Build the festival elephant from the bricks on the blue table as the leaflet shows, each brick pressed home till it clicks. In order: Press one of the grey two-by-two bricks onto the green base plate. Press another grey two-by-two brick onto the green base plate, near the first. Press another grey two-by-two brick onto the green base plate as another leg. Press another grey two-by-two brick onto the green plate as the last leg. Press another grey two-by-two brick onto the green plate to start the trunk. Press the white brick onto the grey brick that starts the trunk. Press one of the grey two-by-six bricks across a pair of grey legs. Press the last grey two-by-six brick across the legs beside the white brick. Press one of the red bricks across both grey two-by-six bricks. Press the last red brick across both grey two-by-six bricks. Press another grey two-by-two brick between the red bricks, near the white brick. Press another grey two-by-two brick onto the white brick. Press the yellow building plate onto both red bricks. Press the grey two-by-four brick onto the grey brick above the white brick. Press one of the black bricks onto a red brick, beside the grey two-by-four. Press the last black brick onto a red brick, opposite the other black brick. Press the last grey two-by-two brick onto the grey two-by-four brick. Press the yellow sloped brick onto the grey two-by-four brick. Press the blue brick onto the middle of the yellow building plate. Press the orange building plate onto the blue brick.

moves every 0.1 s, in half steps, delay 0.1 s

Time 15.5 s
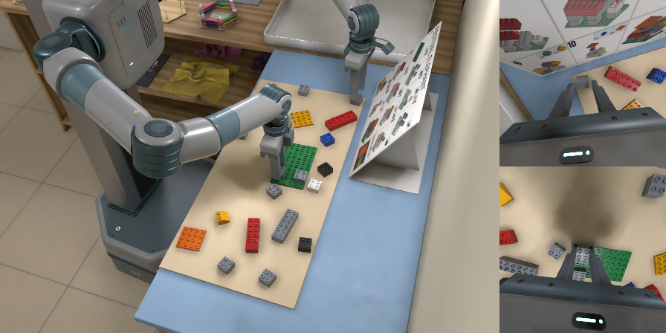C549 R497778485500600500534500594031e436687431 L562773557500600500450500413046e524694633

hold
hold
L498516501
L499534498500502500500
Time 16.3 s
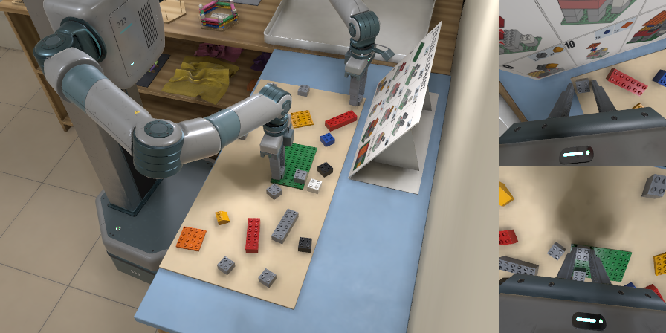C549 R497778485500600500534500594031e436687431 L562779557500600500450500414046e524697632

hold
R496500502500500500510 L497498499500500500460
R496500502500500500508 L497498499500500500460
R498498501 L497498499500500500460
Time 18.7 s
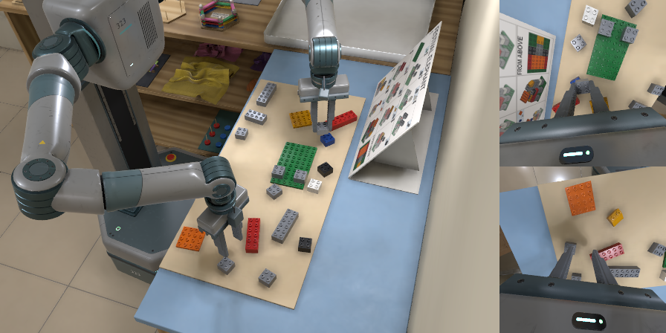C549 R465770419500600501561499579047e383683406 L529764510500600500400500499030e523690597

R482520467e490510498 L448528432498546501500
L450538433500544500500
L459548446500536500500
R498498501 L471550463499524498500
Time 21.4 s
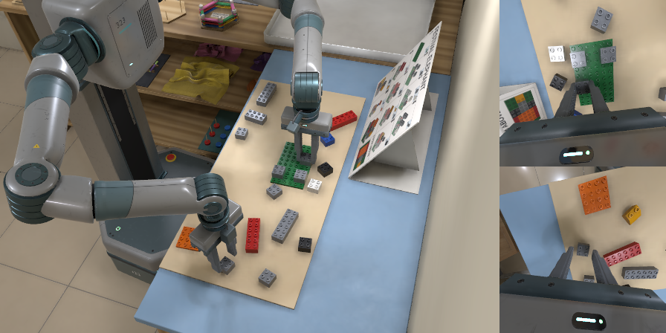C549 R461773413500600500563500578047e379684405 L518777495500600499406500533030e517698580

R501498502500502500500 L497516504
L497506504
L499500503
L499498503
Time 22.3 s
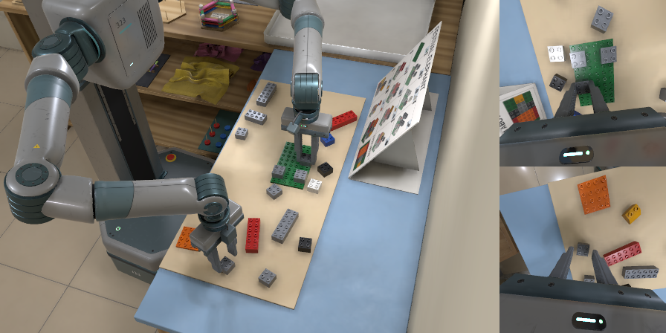C549 R462774413500600500563500577047e380685405 L518778495500600500406500533030e517699580

R499526503
R499512503
L499498503500500500500
hold
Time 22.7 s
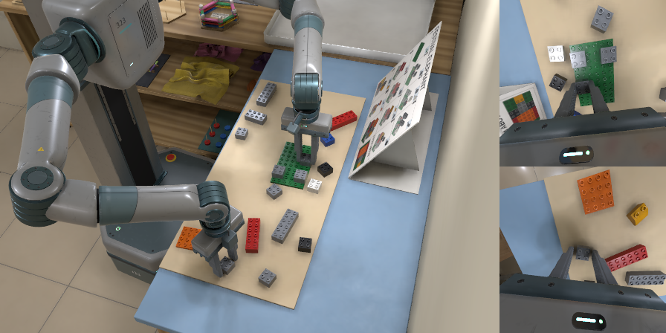C549 R461779413500600501563500578047e380687405 L518778495500600500406500533030e517699580

R499498503499500498460 L499498503500500500510
R499498503499500498460 L499498503500500500508
R499498503500500500465
hold
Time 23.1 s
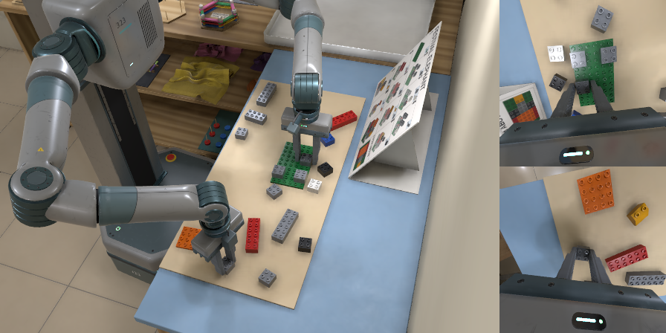C549 R461779413500600500563499578031e380687405 L518778495500600500406500533038e517699580

R501492506 L498494501
R508466523498508501500 L499476503
R520440546497516499500 L495456509
R535428574499528498500 L485442538
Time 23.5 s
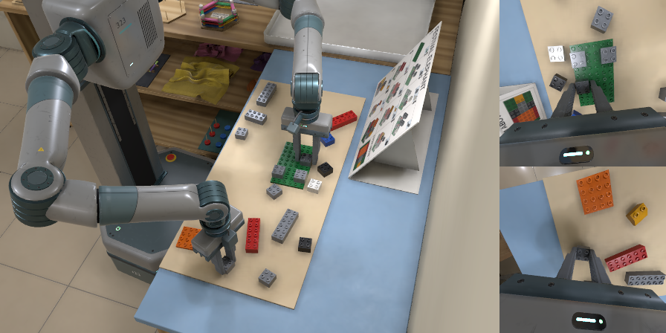C549 R462777414500600500565500576031e381685405 L518776495500600500406500533038e518697580

R545434598500538500500e559470512 L474442572500502500500e524462560
R552448615501544502500e579474518 L465454603
R555460620501548502500e588478522 L461466618501504502508
R555470620500548500500e590482526 L457476624501504502500
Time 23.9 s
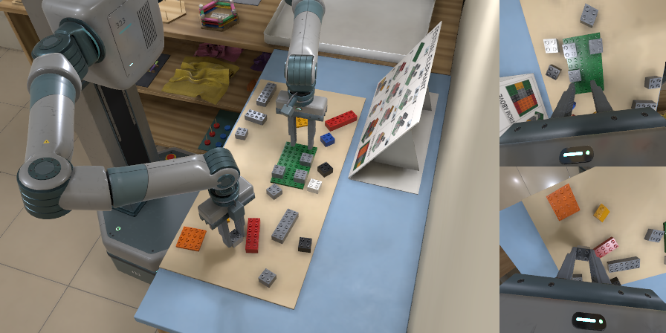C549 R470767430500600499580500560031e392681408 L514767507501600499406501534041e522691594

R555478620502548499500e592484531 L455482625501504502500
R553484621502548499500 L454486626501504502500
R553488621502548499500 L454490626
R555490620500548500500 L454490626503504501500
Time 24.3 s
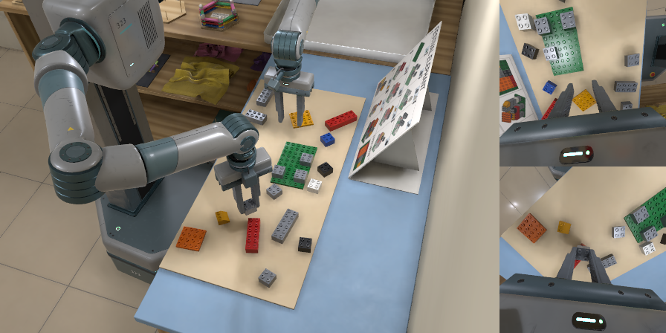C549 R478763448500600500592500538031e403678412 L507765525501600499407501536046e525690608

R555496620500548500500 L454494626503504501500
R555502620500548500500 L454498626503504501500
R555506620501546497500e602502565 L455502625501504502500
R555512620501546497500e600504570 L455506623501504502500
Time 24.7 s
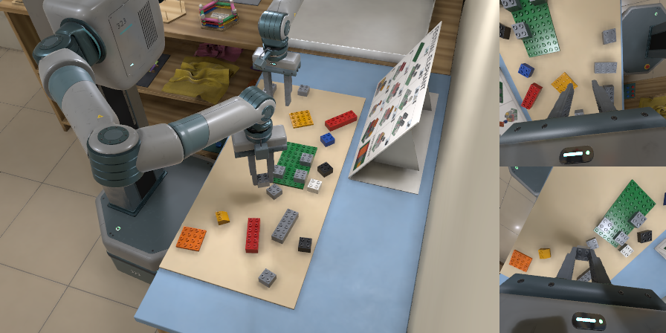C549 R489763471499600500600501507031e425678423 L499764548501600499408501539046e524689632

R554520618501548497500 L458512617501504502500
R551532617502546499500 L464520597
R549544607502544499500 L474524570
R537552582499532498500 L483518539503502501500
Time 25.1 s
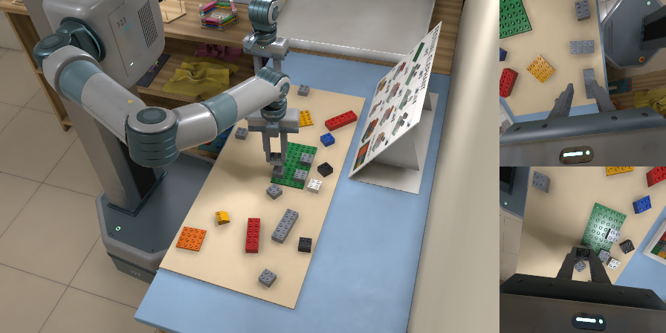C549 R497766489500600500598500483031e437679432 L493766566501600499409501540046e522691645

R523556553499522498500
R510544526
R502530508
R498514501 L497498499
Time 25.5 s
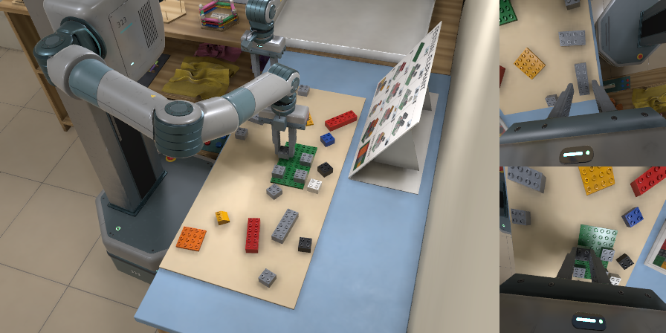C549 R503776501500600499594500467031e446686442 L491768571500600500409500541046e521692649

R497506499
hold
hold
hold
hold
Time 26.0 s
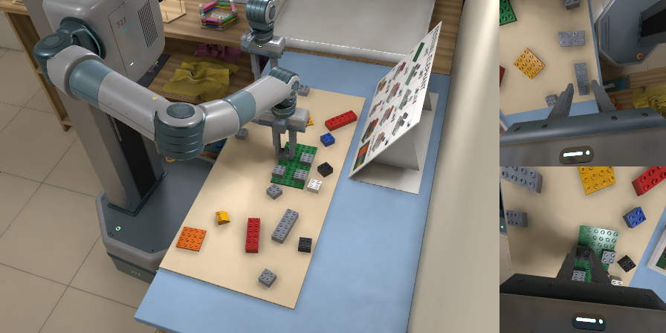C549 R503777500500600500594500467031e446686442 L491768571500600500409500541046e521692649

L497500499
L496500497
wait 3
R498510501502502499500
R499518503
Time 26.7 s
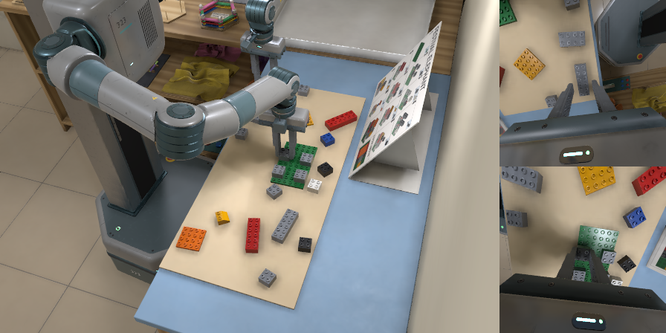C549 R503777500500600500594500467031e446687441 L491768570500600500409500541046e521692649

R499520503
R499514503
R499506503
R499500503
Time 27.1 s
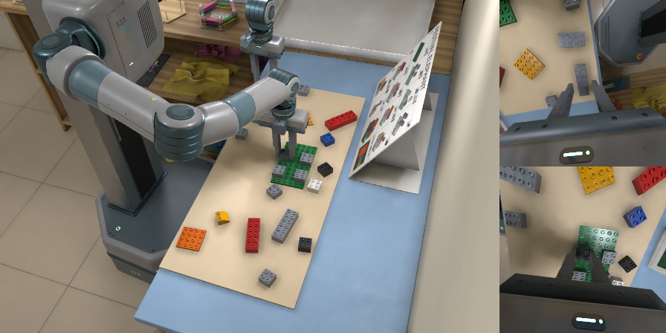C549 R503778500500600500594500466031e446687441 L491768570500600500409500541046e521692649

R499498503
hold
R499498503500500500500
R498498501
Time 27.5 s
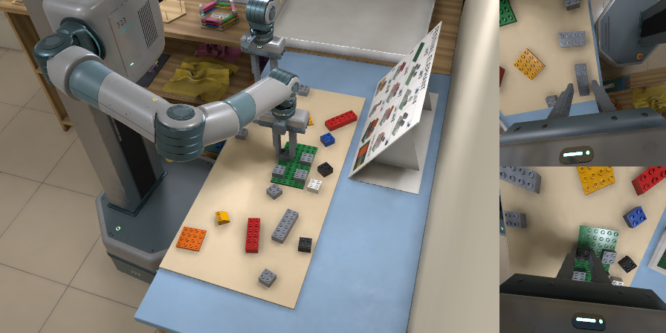C549 R503778501500600500594500466031e446687441 L491768570500600500409500541046e521692649

hold
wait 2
R496498497
R496498495
hold
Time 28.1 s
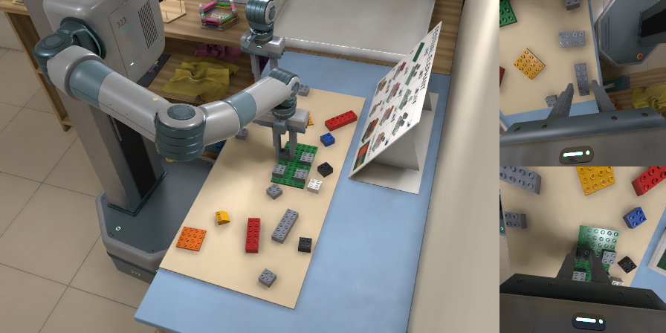C549 R503778501500600500594500466031e446687441 L491768570500600500409500541046e521692649

hold
hold
R497498499500500500510
R497498499500500500508
hold
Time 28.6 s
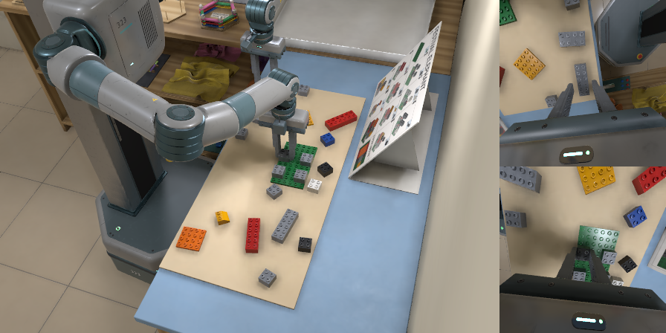C549 R503778500500600500594500466041e446687441 L491768570500600500409500541046e521692649

R497482499
R497460499500502500500e501472502
R492448479500510500500
R483450455500522500500
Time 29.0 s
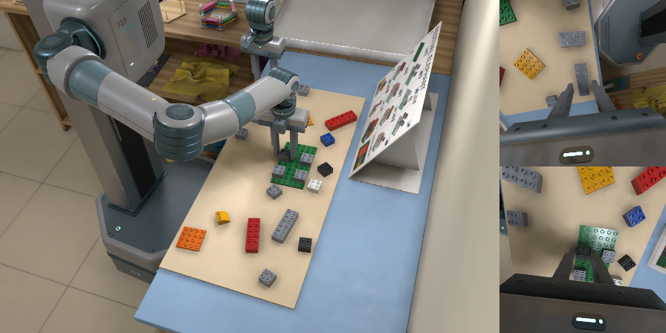C549 R503776500500600500594500466039e446685441 L491768570500600500409500541046e521692649

R475466430500534500500
R472480418500538500508
R473492415500540500500
R473498415500540500500
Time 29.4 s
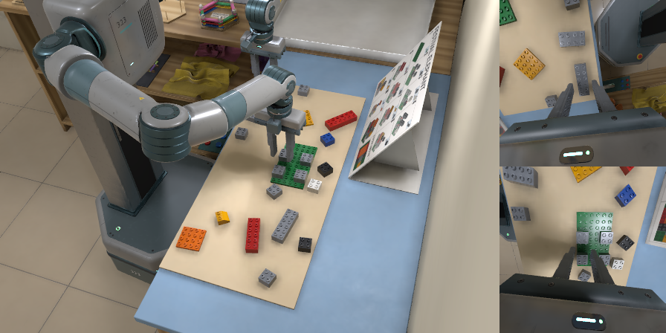C549 R500769491500600500587500451046e439681434 L491768570500600500409500541046e521692649

R474504417500540500500
R472510418500540500500
R475518430500534500500
R481524445500528500500
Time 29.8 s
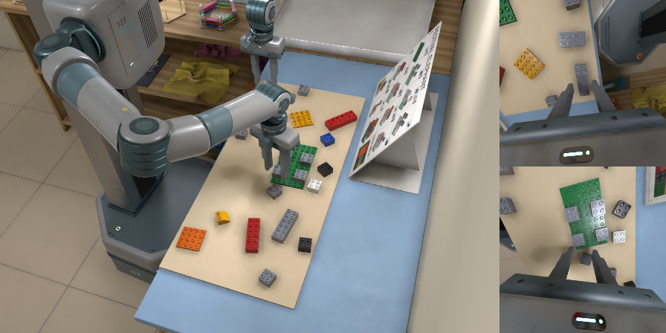C549 R496770476500600500573500432047e430681426 L491768570500600500409500541046e521692649

R488520466
R494510483498508501500
hold
hold
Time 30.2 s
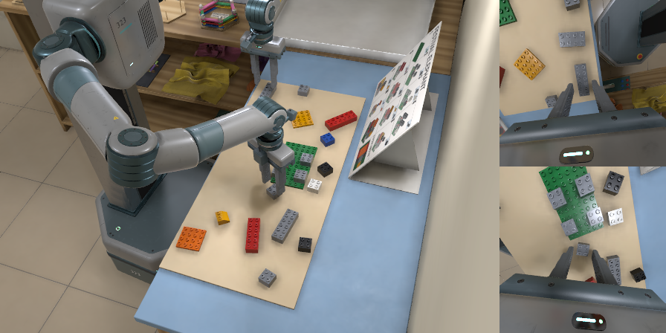C549 R493773469500600500564500423047e425683423 L491768570500600500409500541046e521692649

hold
hold
hold
R499500503
hold
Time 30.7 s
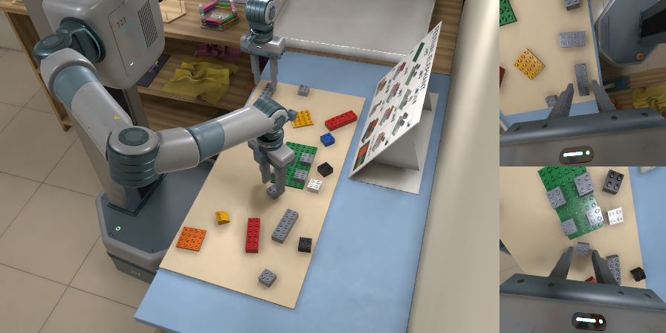C549 R493773469500600500564500423047e425683423 L491768570500600500409500541046e521692649

hold
R498498501
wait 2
R498516501e506508504
R499534503500502500500e506516504
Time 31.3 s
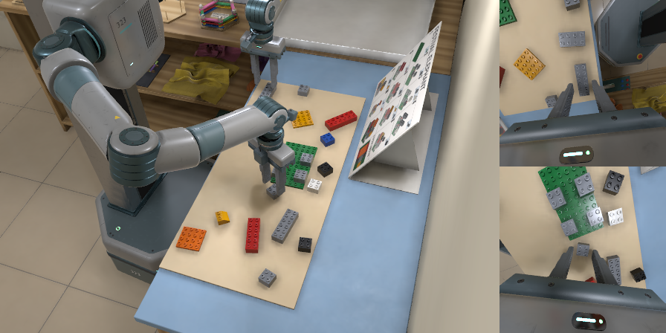C549 R494774469500600500564500423047e426683423 L491768570500600500409500541046e521692649

R499538503e510518506
R501526502 Le501498502
R500512500
hold
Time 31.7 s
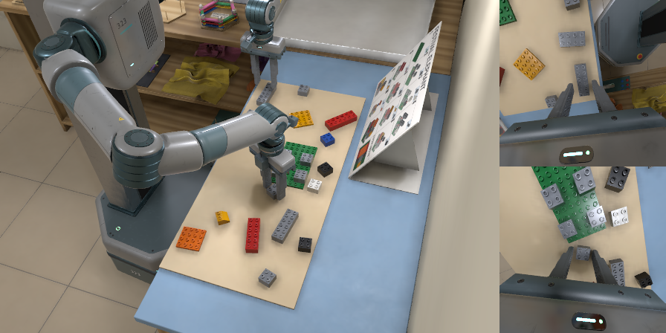C549 R494779469499600500563500423047e427685424 L491768570500600500409500541046e521693649

hold
R498498501501500497460
R500498500500500500460
R497496499500500500462
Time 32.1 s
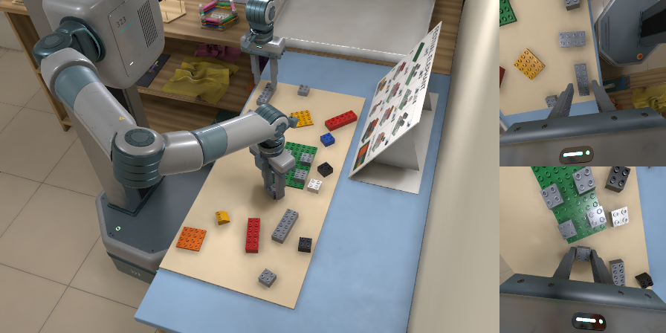C549 R494779469500600500563500423031e427685424 L491768570500600500409500541046e521692649

hold
R498494501
R498474501
R500452504500502500500
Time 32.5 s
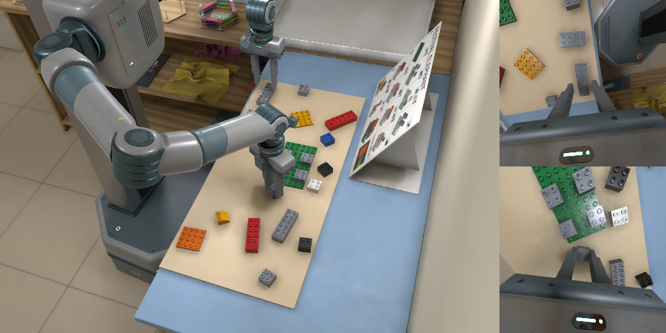C549 R494779469500600500563500423031e427685424 L491768570500600500409500541046e521692649

R509438518500514500500
R517442536500528500500 L498498501
R525456552500538500500
R528470560500542500500
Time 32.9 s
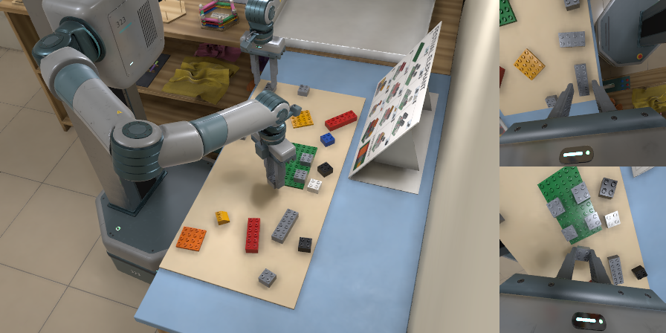C549 R496770473500600500556500417031e428681425 L491768570500600500409500541046e521692649

R528480560500542500500
R528486560500544500500
R528488560500544500500
R528490560501544497500
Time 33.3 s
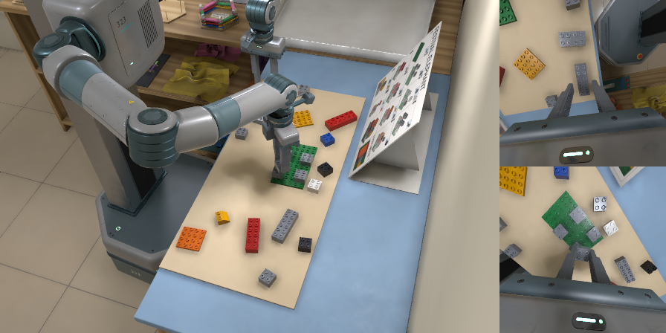C549 R502766484499600500529500404031e437679432 L491768570500600500409500541046e521692649

R528492560501544497500
R528494560501544497500
R528496560500544500500
R528498560500544500500
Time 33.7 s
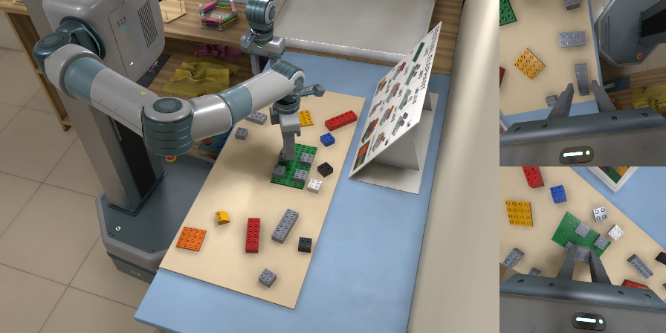C549 R507765494500600500503500400031e444679440 L491768570500600500409500541046e521692649

R528502560500542500500
R527506558499542498500
R527516556499542498500e540512552
R525528552499540498500e537514551
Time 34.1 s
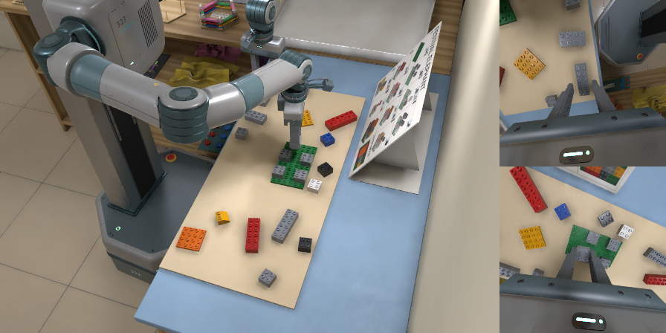C549 R511766503500600500481500402031e450679446 L491768570500600500409500541046e521692649

R517544536502528499500
R509552518
R502548504
R497534499
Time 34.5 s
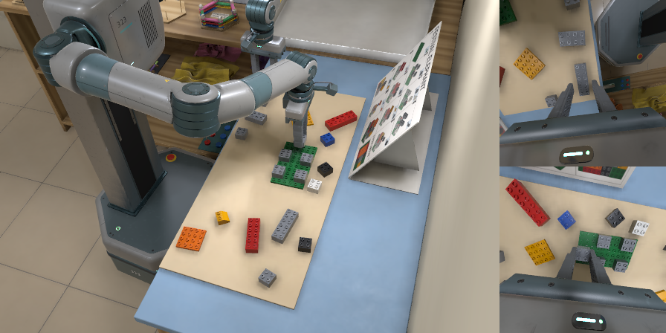C549 R515774509500600500466500406031e455682453 L491768570500600500409500541046e521692649

R497516499
hold
hold
hold
R498500496
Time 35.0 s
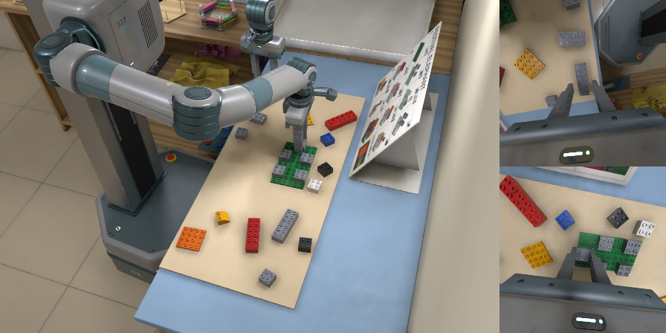C549 R515777509500600500466500406031e455685453 L491768570500600500409500541046e521692649

R499500494
hold
R500502496
R499510498
R498518501
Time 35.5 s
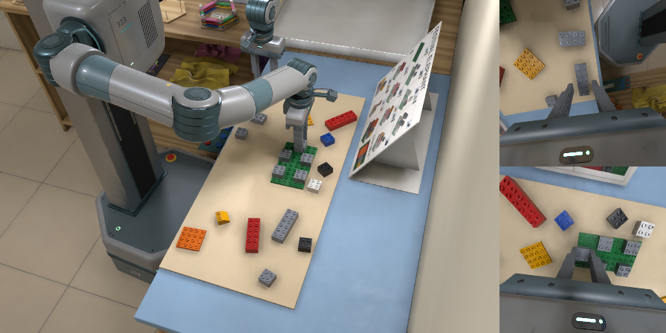C549 R515777509500600501466501406031e455686453 L491768570500600500409500541046e521692649

R496520502
R496516502
R496506502500500500500
R496500502
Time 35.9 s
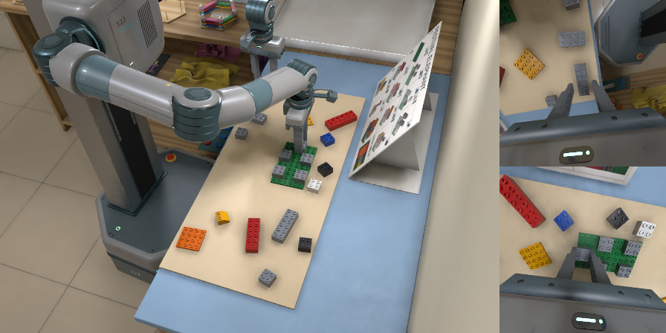C549 R515778509500600500466500406031e455686453 L491768570500600500409500541046e521692649

R496498502
hold
hold
R498498501500500500510
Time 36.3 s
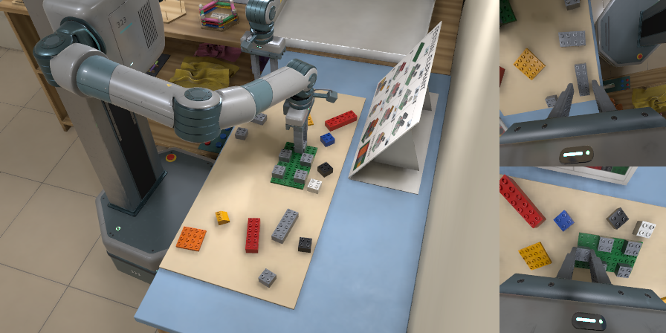C549 R515778509500600500466500406031e455686453 L491768570500600500409500541046e521692649

R498498501500500500508
R497498499
hold
R497494499
R497476499
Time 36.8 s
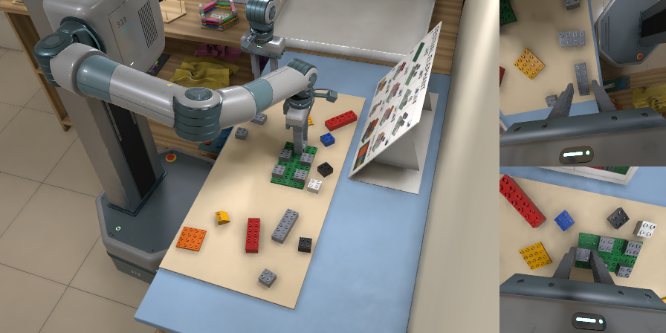C549 R515778509500600500466500406039e455686453 L491768570500600500409500541046e521692649

R498456492
R505446460500504500500
R512450419500506500500
R518466388500508500500
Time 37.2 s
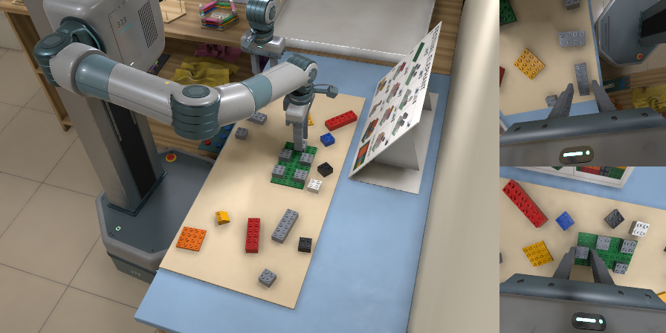C549 R515773507500600500466500406039e454683452 L491768570500600500409500541046e521692649

R521484371500508500508
R521498371500508500500
R520510375500508500500
R516520397
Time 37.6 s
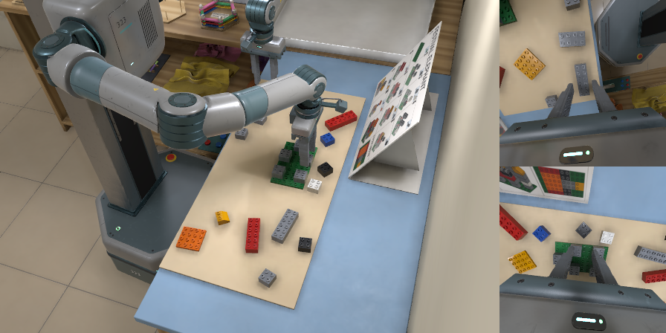C549 R519769487500600500461500408047e448682443 L491768570500600500409500541046e521692649

R511526424500504500500
R505520455
hold
hold
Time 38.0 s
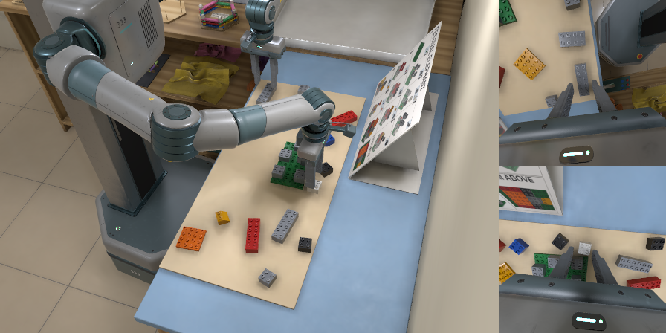C549 R521773472499600501459501409047e445685440 L491768570500600500409500541046e521692649

hold
R498518501
R500534500499502498500
R500540500
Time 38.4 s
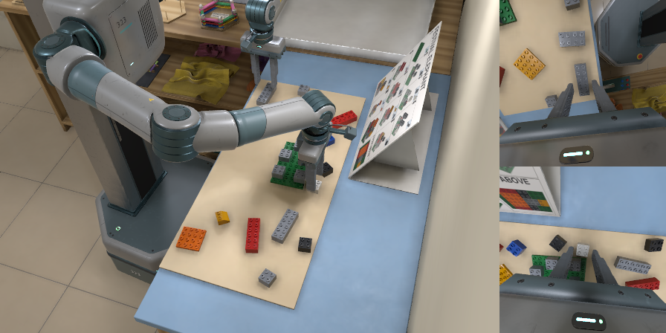C549 R522773472500600500459500409047e445686440 L491768570500600500409500541046e521692649

R500528500
hold
hold
hold
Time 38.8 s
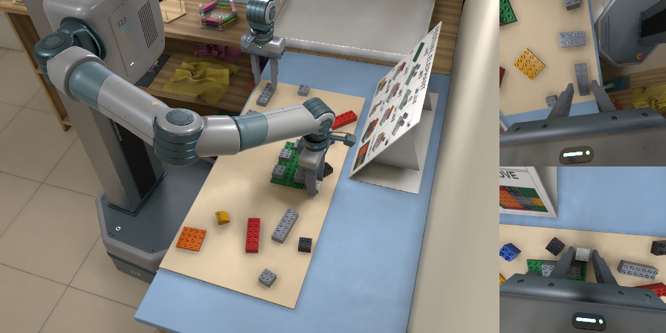C549 R522779472500600500458500409047e445689440 L491768570500600500409500541046e521692649

R498498501500500500460
R498498501500500500460
R498498501500500500462
hold
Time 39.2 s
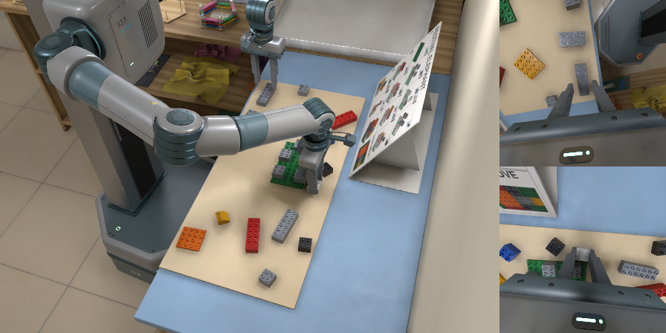C549 R522779472500600500458500409031e445689440 L491768570500600500409500541046e521692649

R497492499
R497460499e502474504 Le500502500
R496426506
R490416540500496500500
R480434580500494500500
